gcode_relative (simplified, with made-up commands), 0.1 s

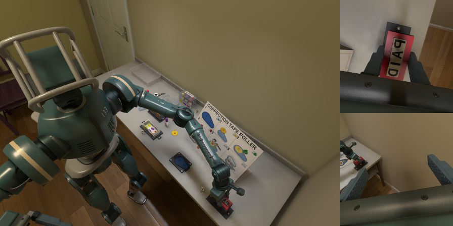R 396 -309 554, 84 38 -40, 49 -85 22, 110. L 652 191 83, 29 -7 -95, -24 -97 0, 43. Base. Camera 617 -203 1020, -39 56 -73, 82 57 0

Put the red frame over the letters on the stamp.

T2 G91 G1 X0.0 Y0.1 Z1.1 A0.0 B0.0 C0.0 S33.3
